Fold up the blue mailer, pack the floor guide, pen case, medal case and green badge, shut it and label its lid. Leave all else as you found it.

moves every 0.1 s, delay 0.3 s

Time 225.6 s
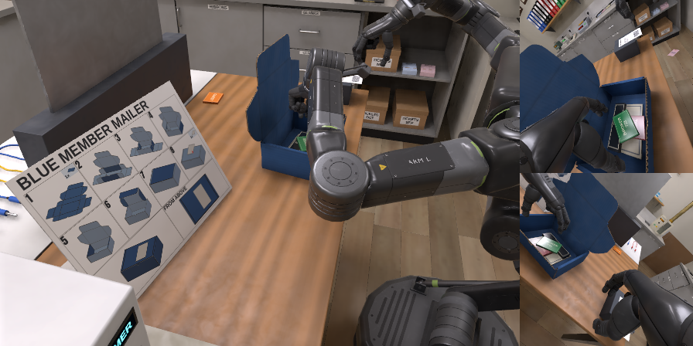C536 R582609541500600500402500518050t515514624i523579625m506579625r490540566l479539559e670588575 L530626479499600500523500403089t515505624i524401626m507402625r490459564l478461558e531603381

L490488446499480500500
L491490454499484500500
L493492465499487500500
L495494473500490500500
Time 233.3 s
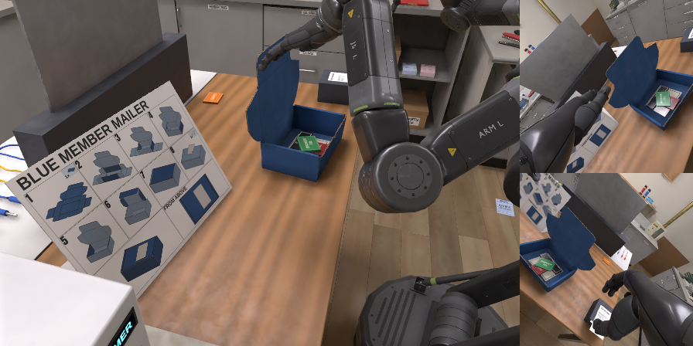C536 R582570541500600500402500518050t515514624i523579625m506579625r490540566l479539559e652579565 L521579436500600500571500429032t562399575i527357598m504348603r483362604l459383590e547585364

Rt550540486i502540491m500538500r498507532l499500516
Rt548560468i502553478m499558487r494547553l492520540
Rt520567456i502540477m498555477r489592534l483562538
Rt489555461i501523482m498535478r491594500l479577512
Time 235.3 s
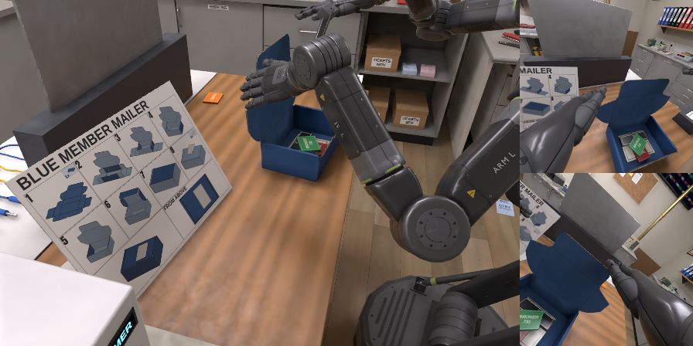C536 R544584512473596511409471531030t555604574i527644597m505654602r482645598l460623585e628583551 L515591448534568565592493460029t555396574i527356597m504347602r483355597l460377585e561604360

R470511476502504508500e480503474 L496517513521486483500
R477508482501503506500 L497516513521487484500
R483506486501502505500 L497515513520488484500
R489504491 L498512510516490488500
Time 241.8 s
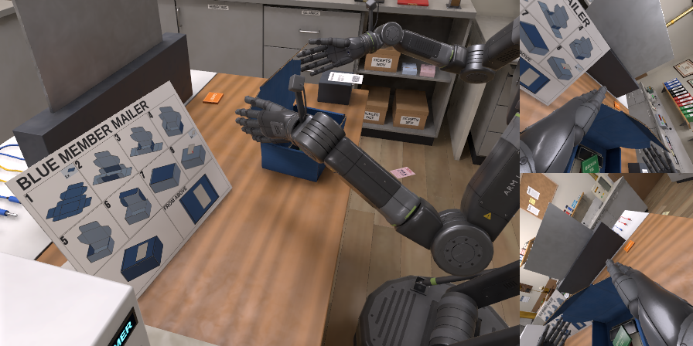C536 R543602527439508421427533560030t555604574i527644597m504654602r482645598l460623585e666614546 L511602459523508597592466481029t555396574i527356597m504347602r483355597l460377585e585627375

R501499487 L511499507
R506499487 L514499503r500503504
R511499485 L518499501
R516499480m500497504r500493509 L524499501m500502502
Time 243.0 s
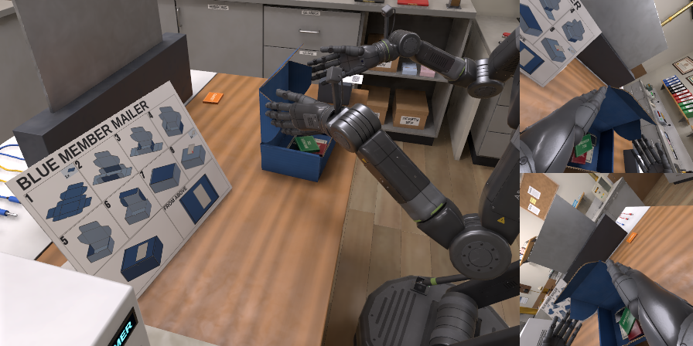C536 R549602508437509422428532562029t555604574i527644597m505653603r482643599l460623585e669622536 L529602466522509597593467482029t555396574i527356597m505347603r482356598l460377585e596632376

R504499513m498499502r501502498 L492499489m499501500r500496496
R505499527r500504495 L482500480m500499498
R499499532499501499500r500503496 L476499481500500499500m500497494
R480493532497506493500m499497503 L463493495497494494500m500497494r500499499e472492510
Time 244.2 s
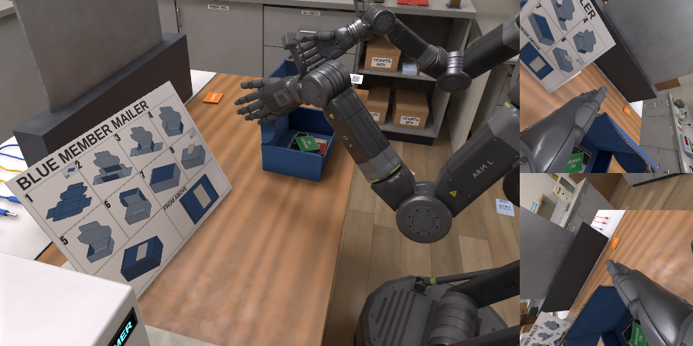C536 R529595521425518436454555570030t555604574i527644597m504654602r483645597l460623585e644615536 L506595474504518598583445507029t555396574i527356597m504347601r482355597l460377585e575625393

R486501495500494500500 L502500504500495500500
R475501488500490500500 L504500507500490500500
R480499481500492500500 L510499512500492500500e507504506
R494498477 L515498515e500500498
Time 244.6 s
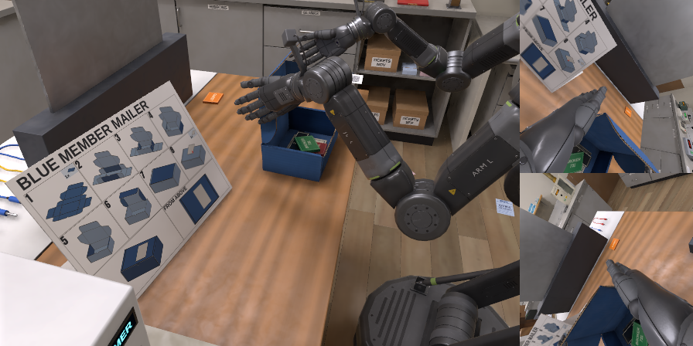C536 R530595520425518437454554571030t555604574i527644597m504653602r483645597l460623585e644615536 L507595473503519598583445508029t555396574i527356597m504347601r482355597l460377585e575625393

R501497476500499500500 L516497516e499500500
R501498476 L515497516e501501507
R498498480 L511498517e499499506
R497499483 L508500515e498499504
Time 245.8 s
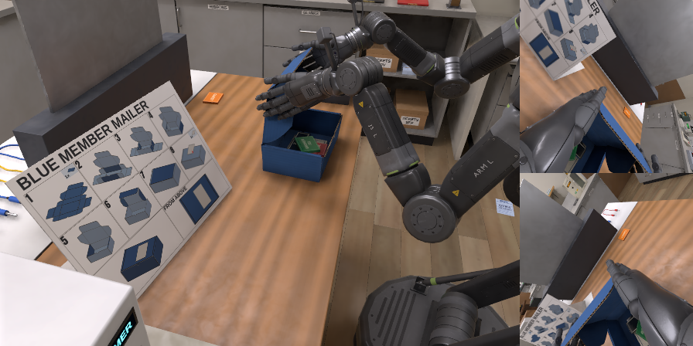C536 R529597504429518432446549569028t555604574i527641600m506653603r484647594l460624584e642619530 L520597482490519598585450518029t555396574i527357598m504346601r484350591l460376584e583629393

R525519486500498510500m497501496r496495506 L528519496506502508500m499503504
R525522486501498511500m497501496r495495506l500498502 L528522496506503509500m499503503r496509511
R522524488500498511500m499501496r495493507 L525523497507503509500m499502503r496510511e540501474
R519523490500498510500m501501499r495492508 L522522498507503508500m499503503r496511512l501501501
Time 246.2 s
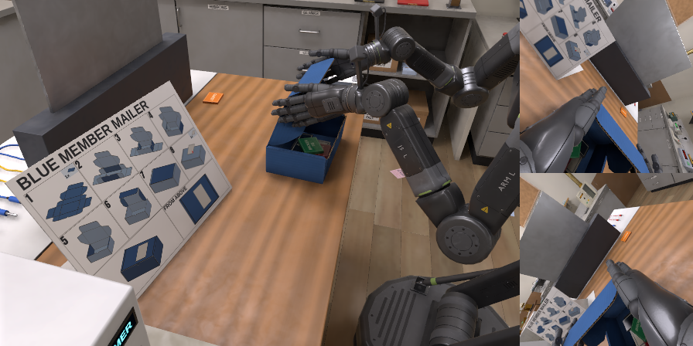C536 R539601500427513433441538571029t555604574i527643597m505652604r485647595l460623586e656625527 L531601477488513598591462516030t555396574i527356596m505344599r484351592l460377585e598634385

R515521492500498509500m502498503 L518521500506503506500m498503504r497512513l501500500
R510516493500498507500r496491509l500499501 L514516502505503504500m498502503r497512513l501499499
R499503497497498501500m501500502r497492509 L502503505502502499500m498503503r498513513
R489488500495498495500m500501500 L491489508500502493500m498502503r498513513l500499499
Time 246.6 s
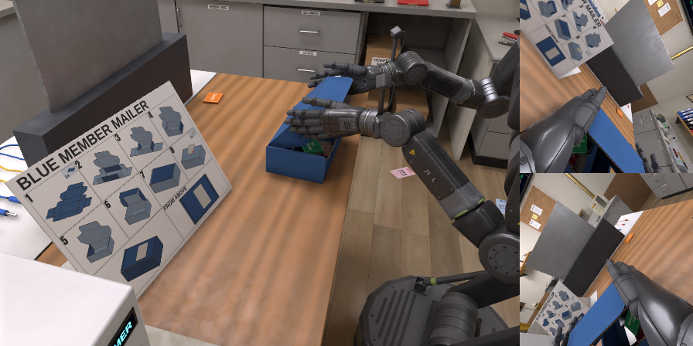C536 R548610496426506432436525572030t555604574i527643597m503654600r483648594l460622586e671631521 L540610474487506599596475514030t555396574i527357596m505345600r482352593l460379587e615635375

R482479503494498491500m500501499 L484479510499503490500m498504505r499512512
R481480504494498491500r498490511l501500500e469489519 L483480509499503489500m498503502r500511511
R488486507495497494500l500501499e481489520 L487486503m498503503r501510510
R497493510497497498500r500489512l500501499e495490519 L492493495m498502501r502509509
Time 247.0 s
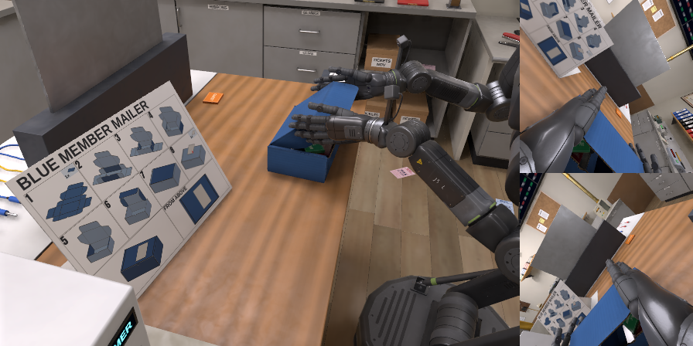C536 R550611496426504433435523573030t555604574i527643597m505654601r481648593l460622586e674631520 L541611474486505599596476514029t555396574i527357596m505346602r480355597l460378586e618635375

R504498515r501489512 L494498487
R507496518r501490511 L493496482m499499498r503507506
R509485515501499500500r501492508 L490483481500503500500m501496496r503506505e475488474
R510473509504499499500r501500500 L486471482497506501500r502497497e459483473
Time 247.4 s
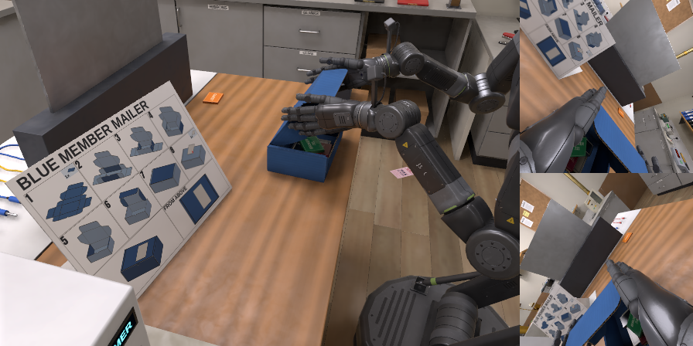C536 R545606500427508432438532571029t555604574i527643597m505653602r480646596l460622586e666628526 L536606474488508599594468514027t555396574i527357596m504350607r479360602l460377585e608635377

R510473502513499499500r502506494 L483469483492513504500m501496495r500492493e441468461
R509482498522498498500r501508492 L481479485487520507500m501497496r499491491
R508492494527497497500r501506493 L482488486484524509500m501496495r499494493
R508497492527497497500 L484494488483525509500m500496496
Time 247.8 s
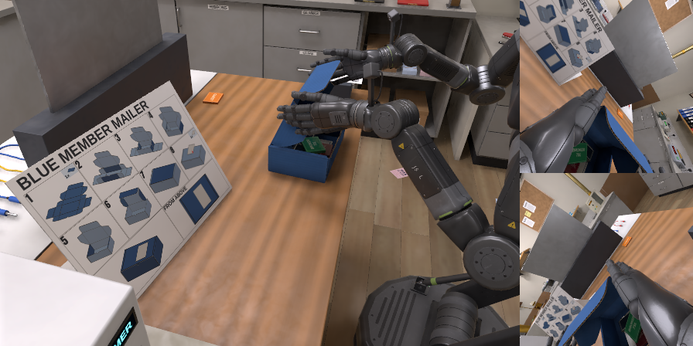C536 R549600505428509431437531571029t555604574i527643597m505653602r481636607l460623585e668624533 L532600467492509599594468510028t555396574i527357596m504349606r483365607l460377585e598631368

R508502492527498497500 L487499490483525509500m500497496r500498498
R507504492527498497500e490490510 L488501492483525509500m500498497
R507505492527498497500 L489503493483525509500m500500499e472470501
R506507492527498497500 L489504494483525510500m500501500
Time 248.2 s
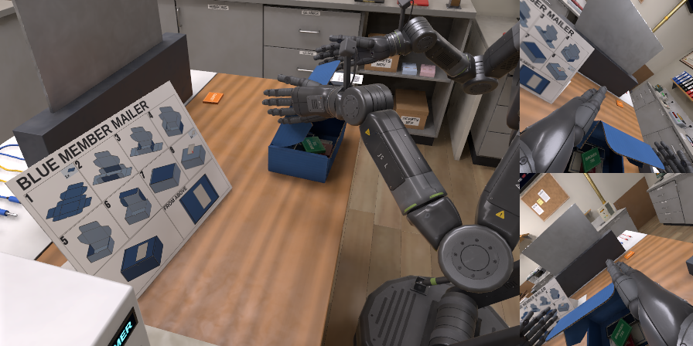C536 R552597503431534436435509576029t555604574i527643597m505653602r482644598l460623585e665619540 L526595461520529594597478486029t555396574i527357596m505347603r482356598l460377585e574610350

R506509491527498497500 L491505496484525509500m500501501
R506508490527497497500 L491506498484525509500
R507508489527497497500 L492507500483526508500
R507509490526497497500e486495501 L493509502483526508500
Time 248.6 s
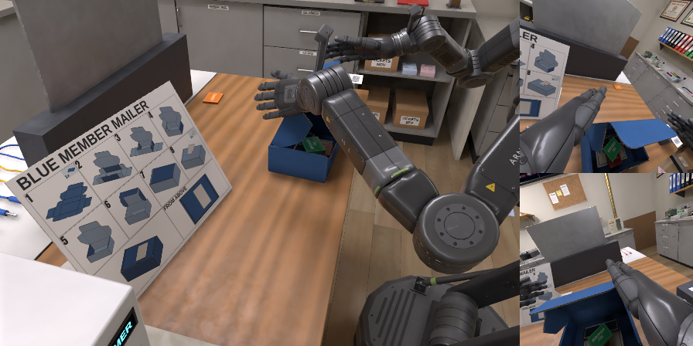C536 R555600501434559453433484573029t555604574i527643597m505653602r482644597l460623585e661616543 L522597458544552573589484458029t555396574i527357596m504347601r482355597l460377585e562596349

R507510489526497497500e485496500 L494512506483526507500
R507511489527497497500e485497498 L496518512483524504500
R508512487527496497500e486498496 L500525525486518498500
R508513487526494496500 L504531537489511492500
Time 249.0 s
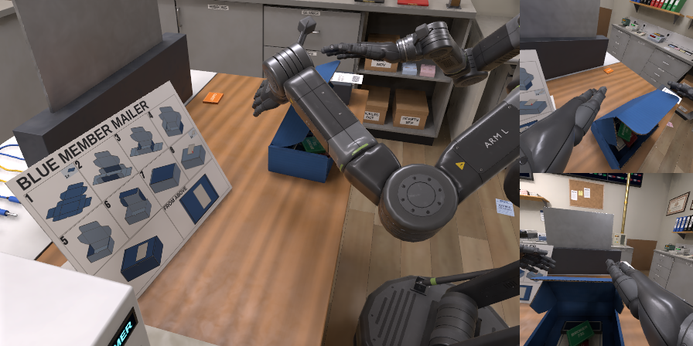C536 R557605497439575476429462560029t555604574i527643597m505653602r483644597l460623585e656615543 L519601456557571541572481433029t555396574i527357596m504347602r482355597l460377585e552591360

R509514486524492496500 L507531538492505490500
R510515485520490496500 L508525533495502491500
R510513485512489497500 L506518524497500493500
R509510488505490497500i500500501 L505513518498500495500
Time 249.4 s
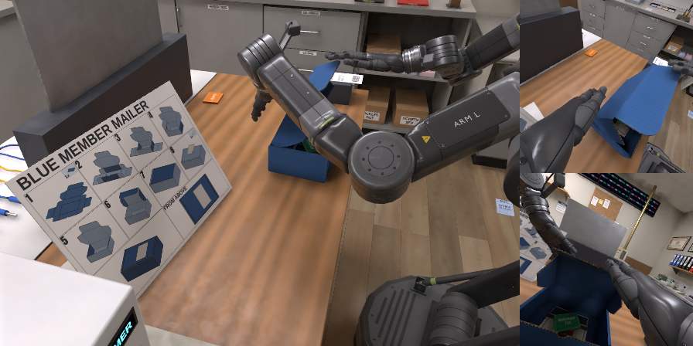C536 R560610493443582502424447538029t555604574i527643597m505653602r483644597l460623585e651614542 L519611464566574510551465421029t555396574i527357596m504347602r482355597l460377585e544589380

R506506493501493498500 L503507510
hold
Ri501500500
Ri501499501 L501499499500499500500
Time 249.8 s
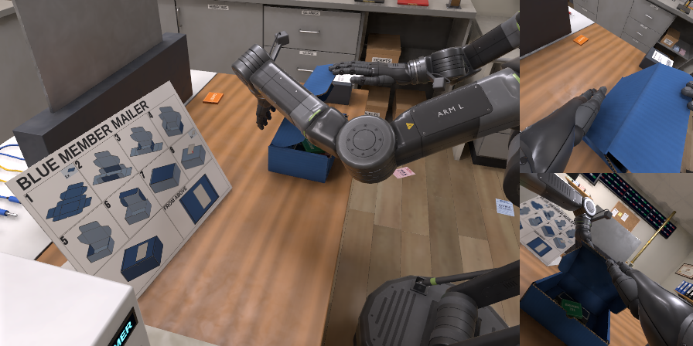C536 R563615488446583511418445516030t555604574i526645595m505653602r483645597l460623585e651613543 L521619474574567504545455423029t555396574i527357596m504347602r482355597l460377585e544591393

Ri501498502
R501500500i500499501
R502502501500501500500 L506503500499501497500
R502504502500502500500i500499501 L514512501498502492500
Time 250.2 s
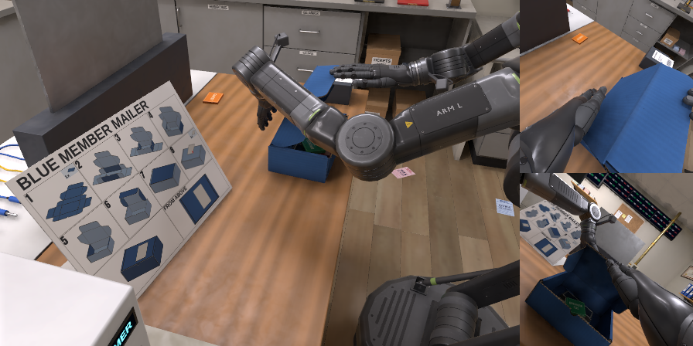C536 R564616487446584509417445514030t555604574i527645596m505653602r482645597l460623585e652612543 L522620475575566504545454423029t555396574i527357596m504347602r482355597l460377585e544591394

R503506502r500499501 L517517502497502491500
R503507501500501499500 L511517502
R504509500500501498500i500498502r500499502e502500501 L505512501500500501500
R506513499499500497500 L504509499502500506500
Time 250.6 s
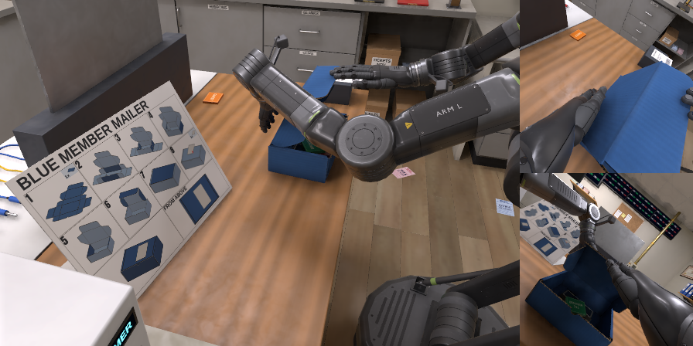C536 R564617488446584510418445515030t555604574i527645596m505653602r483645597l460623585e652613543 L524622475578563503542451423029t555396574i527357596m504347602r482355597l460377585e545592395

R507516498499500497500i499498502r499499502 L505507498503500509500i500501501
R507518498499500496500r499500501 L505506498504500510500
R505517499 L504505498503500509500
R504517499499500497500m500498503r499500500 L504504498503500508500i499501502
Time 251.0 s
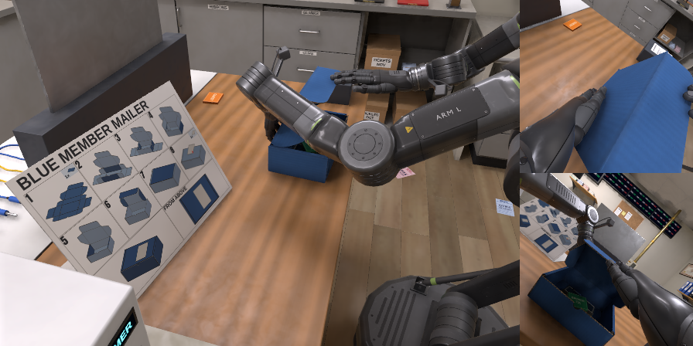C536 R565621488448585510417447516030t555604574i528643597m505654601r483645597l460623585e654613543 L527628476579562502541450423029t555396574i527356596m504347602r482355597l460377585e546595395

R503518499499500497500i500501499r500499501 L505505499503500508500i499502502
R502517500499500496500 L505506499503500509500i500500501
R501514500 L505505499502501507500
Rr500499500 L504503499501501504500i500499499
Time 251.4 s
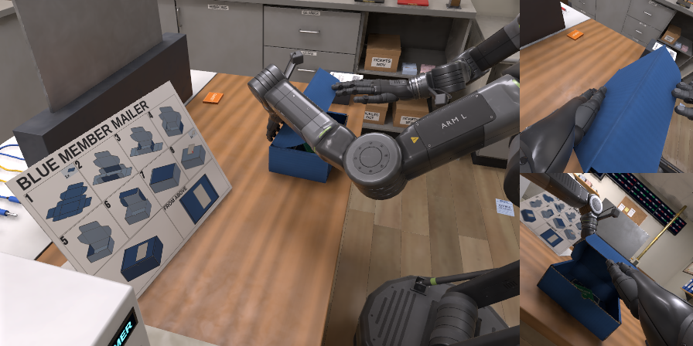C536 R567628487451586510415450516030t555604574i527642598m505656598r482646596l460623585e657615542 L528630475570571505547460421029t555396574i527357597m504347602r482355597l460377585e548598389

R500503500m499496505r500502498 Lt500500501i500499499
Rm500495506r500503496 Li500498498
L502500500500500500500i500498498
Rm500494507r500502497 Lt501501500i500498498
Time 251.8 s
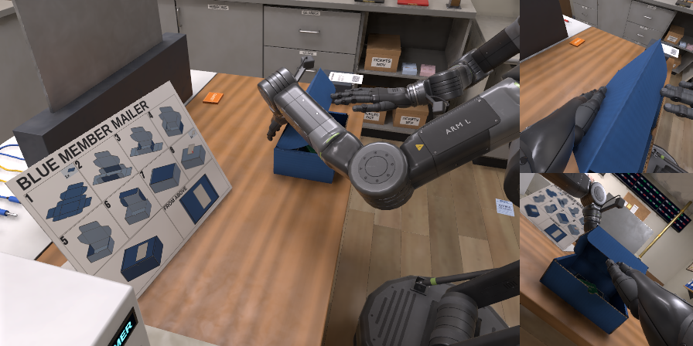C536 R568633487453588509414452516031t555604574i527643597m504657598r482643600l460623585e659616542 L528632475563577508550467420029t556396574i527356597m504347602r482355597l460377585e549600385

Rm500494507 Lt501500500
Rm500493508 Lt500500501
Rm500493507
hold
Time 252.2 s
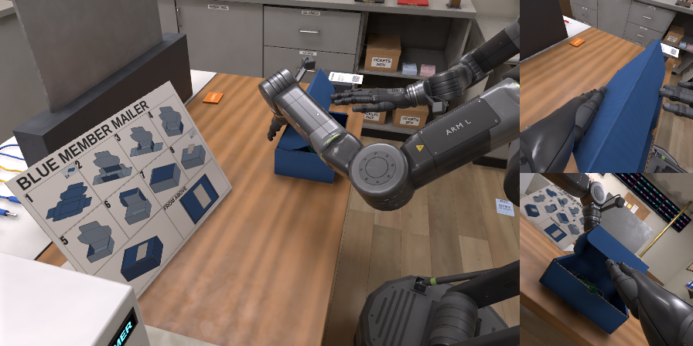C536 R567633487453588509414452516030t555604574i527643597m504656599r483643600l460623585e659616542 L528632475563577508550468420030t555396574i527355596m504347602r482355597l460377585e550600385

Rm500495505
R502496502500499499500m500496503e497494506 L501500500
R505487506500495499500m500498502 Lt499500500
R507478508500492499500
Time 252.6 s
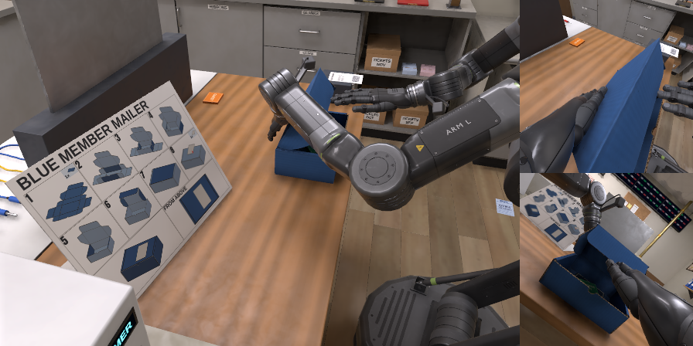C536 R568633487453588509414452516028t555604574i527643597m504650605r483643600l460623585e659616542 L529632475563577508550467420030t556396575i527356596m504347602r482355597l460377585e550600385

R504473506m499501499
R498472503m498503497
R488473503m499504496
R476477506m500505496
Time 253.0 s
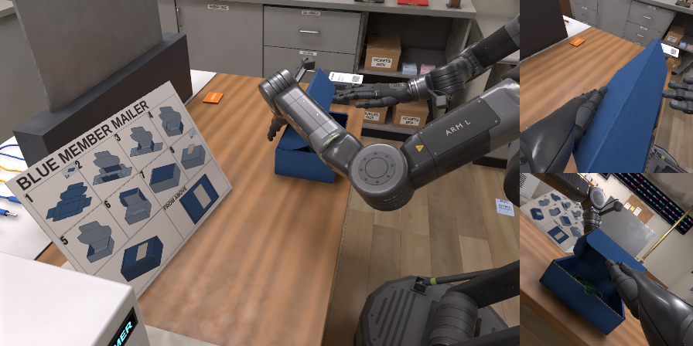C536 R569629489453588507413453511026t555604574i527643597m506647608r483643600l460623585e659612546 L528632475563577508550467420030t556397574i527356596m504347602r482355597l460377585e549600385

R463482510m500503498e472486503 Lt501500500
R459489511e473486501 Lt502501499
R465495510m500501499r500502497e480490500 Lt501500499
R478501506
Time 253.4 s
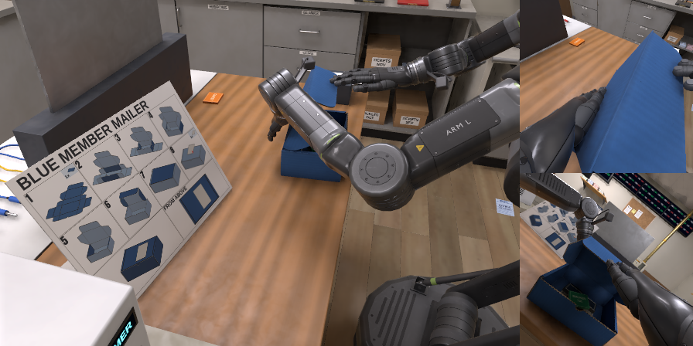C536 R565619491453588506412453510029t555604574i527643597m504652603r483643600l460623585e654608548 L529633475563577508550467420030t554396575i527356596m504347602r482355597l460377585e550600385

R494506502r499501498
R505509499t501500501m501501499r499501497
R512512497r499501497
R516513496m500501499r500497502 L503498499500499500500
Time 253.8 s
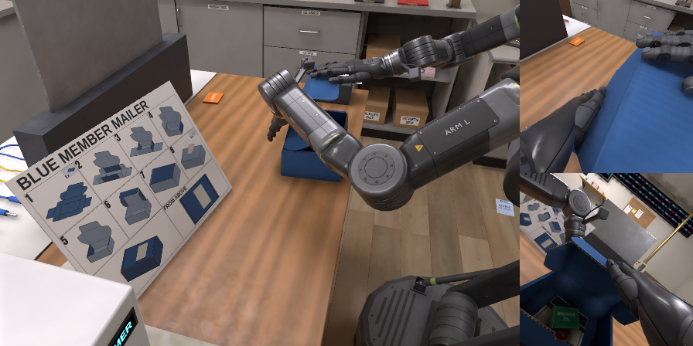C536 R551617495453588506412453510030t555604574i527644597m504654602r483644599l460623585e645604548 L528633475563577508550467420030t555396574i527356596m504347602r482355597l460377585e550600385

R518515495i500498503r499499499 L507496498500496499500t500500501
R519518495m500498502r500498500 L510497496500494501500
R519521495i500496505m500498502r500496502 L511502496502494506500
R518522495i501496505r500497502 L510507496503496511500
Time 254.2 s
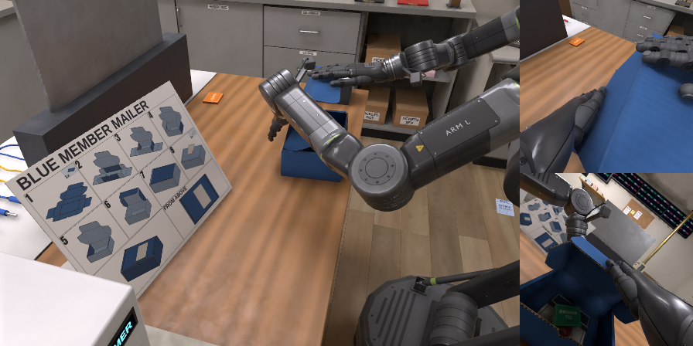C536 R553619494452587506413451510032t556604574i526646594m504656600r482647595l460623584e648606548 L529633475563577508550467420030t555396574i527356596m504347602r482355597l460377585e550600384

R516522496i501495506m500495507r500497501 L509511498504499514500t501501500
R513520497i501495506m500491512r500498502 L507514499503500514500
R511518498i500494507m501489514r500498502 L506515500503501513500t501500500
R508515499i500494507m501488516r500498504e504500501 L506513500502501510500t500500501
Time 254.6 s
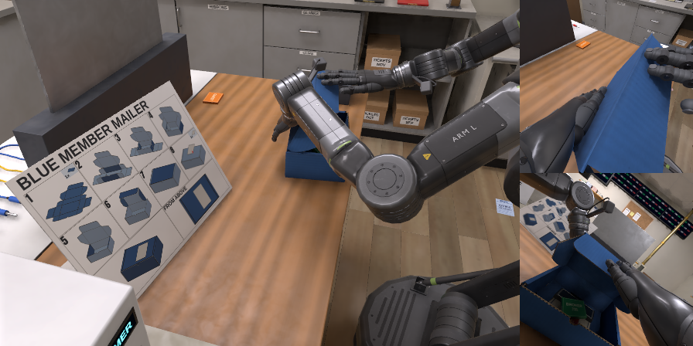C536 R559623492450586506414450509035t556604575i527647593m504661591r482648592l460623585e654609547 L532632474557581515558473423030t556396574i527356596m504347602r482355597l460377585e552602378

R505510499i500495505m501486517 L506510500501501506500
Ri500501499m502485516
Ri500503496r501498503 Lt502501500
R500502500i500504496m502490509r501499502
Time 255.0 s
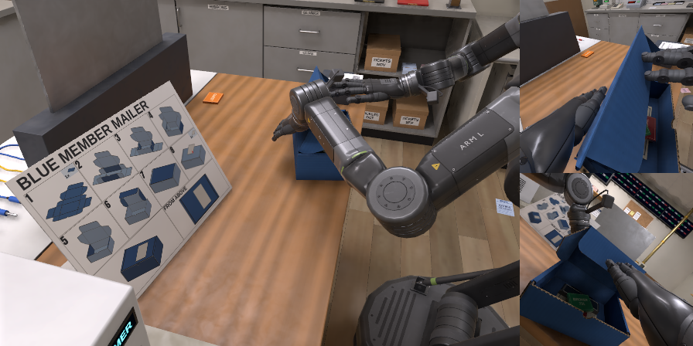C536 R563629491450587506414450510032t556604575i527641600m504659594r482645595l460623585e658612547 L532637473543588519562487422030t556396574i527356596m504347602r482355597l460377585e555604373

Rm501492507r500500501 Lt502501499
Rm501495505r500501499
Rm500498502r500501499
Rr500501499 Lt501500500
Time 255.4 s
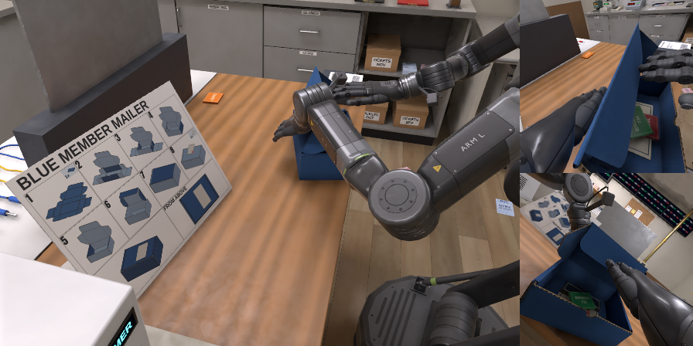C536 R563630491452587506413452510026t556604575i527643598m505647607r483643598l460623585e658611547 L533637473541589520562488422030t556396575i527356596m504347602r482355597l460377585e556605372

Lt499499500
R502500500500499499500m500501499 L501500500t498499500
R506498501500497499500m500503498 L499498500t499500500
R510495503500495499500m500504497 L496496500
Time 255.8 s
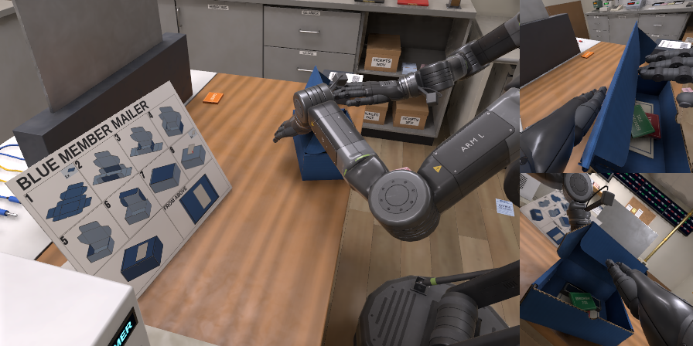C536 R563630491453588506413452510025t556604575i527644597m505644610r483644597l460623585e658611547 L533638473541589520562488422030t556397574i527356596m504347602r482355597l460377585e556605372

R515490505500492499500m501504497 L493493500
R519486507500488499500m501503497 L491492500t500500501
R523481509499485499500m501504496 L488491500t501500501
R526478510500482497500m501505495 L486490498501498499500
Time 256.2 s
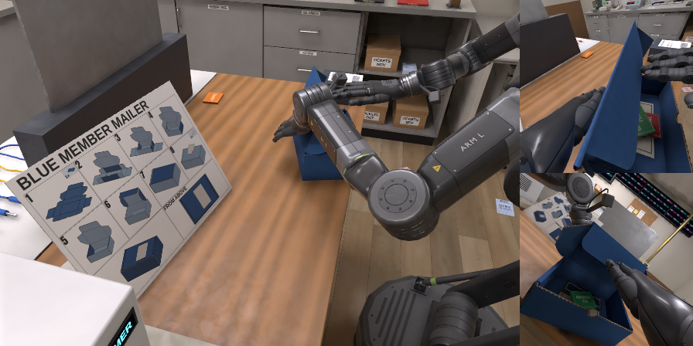C536 R565630491453588504412453507027t556604575i527644597m504647608r482645597l460623585e660610549 L532638473541589519562488422029t554396574i527356596m504347602r482355597l460377585e556604373

R527481512501477494500m501504496 L483486489505490494500e500494487
R528488510503474490500 L482483480510482489500
R530498503504474487500m500499501 L481479477512478487500
R531508491506477484500m499498502 L483475480513477486500
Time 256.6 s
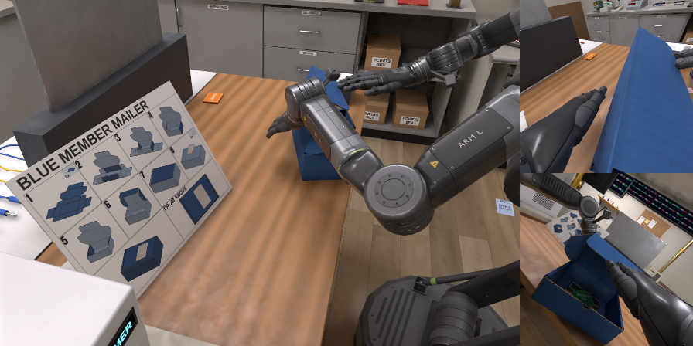C536 R574623494454589495412454490030t556604575i527644597m504654602r482645597l460623585e669598559 L527634473541589520562488423030t556396575i527356596m504347602r482355597l460377585e554603374

R529524477507484482500 L484470486512477486500
R525536464508490482500e460514493 L485466490512477486500
R519543455507497486500e453535482 L486462496512478486500
R512543455506503489500e455545474 L486458498513478486500
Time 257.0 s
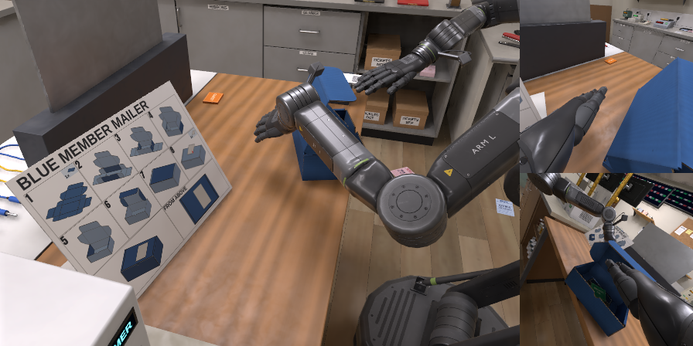C536 R586622495472595488414470458030t556604575i527644597m505654602r482645597l460623585e674578568 L520626467546577544579487440030t556396575i527356596m504347602r482355597l460377585e557601364

R506539459504506492500e462545469 L487457500513477486500
R501533467504507494500 L489458500512477486500
R496526476503507496500 L491461501512478486500
R491519484501507498500 L495467501512478486500
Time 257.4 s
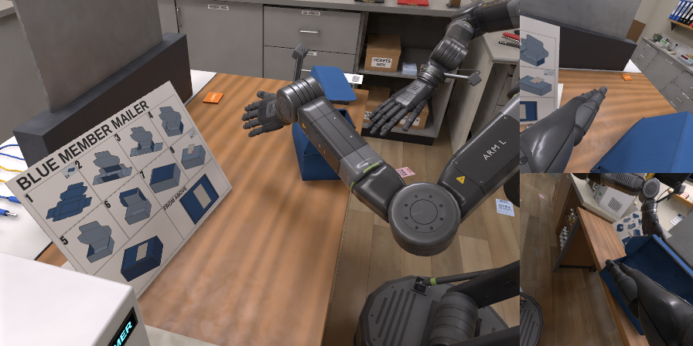C536 R595638479494600496413492451030t556604575i527644597m504653602r482645597l460623585e658589562 L514611465542558570591478464030t556396575i527356596m504347602r482355597l460377585e558601359

R487510490500507500500 L502480501513477485500
R485503492500507500500 L510493501512477485500
R483499491500508500500 L516506500512479487500
R480499488500510500500 L517510500510483489500
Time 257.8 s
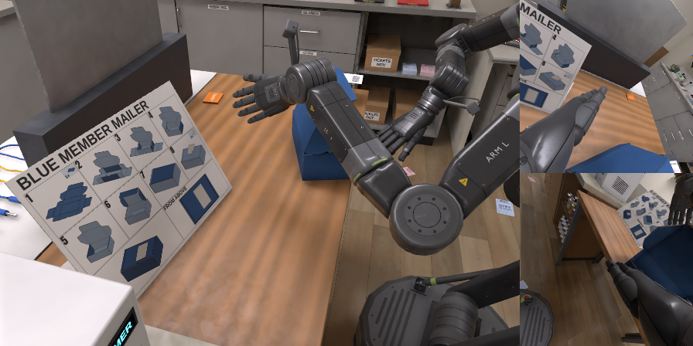C536 R593650469500600500409500459030t556604575i527644597m504653602r482645597l460623585e648602552 L509595466526538589592463489030t556396575i527356596m504347602r482355597l460377585e558601359

R478499486500511501500 L511508500506490493500
R476499485500512501500
R475499485500512500500e478508474
R474499485500512500500e477506473 L501500501
